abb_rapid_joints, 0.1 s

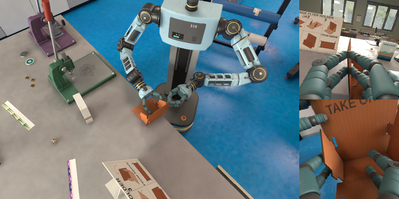R joints 9 33 -25 112 -111 40 -113, 508 -48 40, 52 78 -34, 76 -61 -22, 73, tips 19 -44 131, 19 45 131, -19 43 131, -19 -45 131. L joints 50 48 -83 125 -39 -46 -165, 515 23 135, 86 -51 1, -50 -85 15, 0, tips 19 4 131, 19 -8 131, -19 -7 130, -19 6 130. Torso joints 711. Base. Camera 1109 90 1060, -52 -16 -84, -30 96 1
T_ROB_R: MoveAbsJ [8.9,32.6,-25.4,111.9,-111.1,40.1,-112.5], vmax, fine, tool0;
T_ROB_R: g_MoveTo 72.6;
T_ROB_R: Set_thumb [18.6,-44.0,131.2];
T_ROB_R: Set_index [18.6,44.7,131.0];
T_ROB_R: Set_middle [-18.6,42.6,130.8];
T_ROB_R: Set_ring [-18.6,-44.9,130.7];
T_ROB_L: MoveAbsJ [50.3,48.3,-83.2,124.7,-39.4,-45.8,-165.1], vmax, fine, tool0;
T_ROB_L: g_MoveTo 0.0;
T_ROB_L: Set_thumb [18.7,4.4,130.6];
T_ROB_L: Set_index [18.6,-8.0,130.7];
T_ROB_L: Set_middle [-18.6,-6.7,130.3];
T_ROB_L: Set_ring [-18.6,5.8,130.2];
Set_torso [711.4];
Set_base [0.0,0.0,0.0];

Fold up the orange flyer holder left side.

T_ROB_R: MoveAbsJ [9.1,32.5,-25.4,111.5,-110.6,40.4,-112.3], vmax, fine, tool0;
T_ROB_R: g_MoveTo 71.5;
T_ROB_R: Set_thumb [18.6,-43.0,131.8];
T_ROB_R: Set_index [18.6,44.7,131.1];
T_ROB_R: Set_middle [-18.6,47.2,130.9];
T_ROB_R: Set_ring [-18.6,-45.1,130.8];
T_ROB_L: MoveAbsJ [50.4,48.1,-83.4,124.5,-39.0,-45.9,-165.6], vmax, fine, tool0;
T_ROB_L: Set_thumb [18.3,-17.3,117.9];
T_ROB_L: Set_index [18.6,27.9,102.7];
T_ROB_L: Set_middle [-18.6,26.5,105.6];
T_ROB_L: Set_ring [-18.6,-25.7,107.6];
Set_base [0.0,0.2,0.0];
